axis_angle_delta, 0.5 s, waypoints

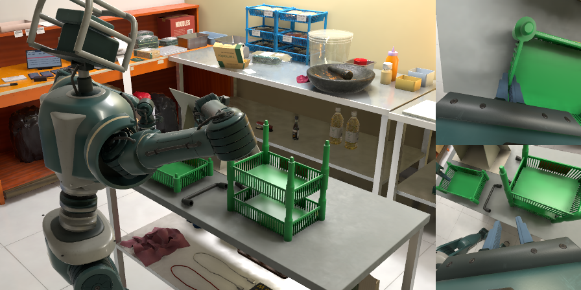R 367 -116 1135, 38 43 -82, 75 -66 0, 32. L 355 425 901, 1 0 -100, 30 -95 0, 5. Base. Camera -287 -1273 1726, 45 80 -40, 87 -50 -1

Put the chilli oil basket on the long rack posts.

right position: 0.0 0.0 0.0
left position: 1.8 -4.2 18.2; rotation: -0.10 0.25 -0.96 1.2; gripper: 0.0
base: 0.0 0.0 0.0
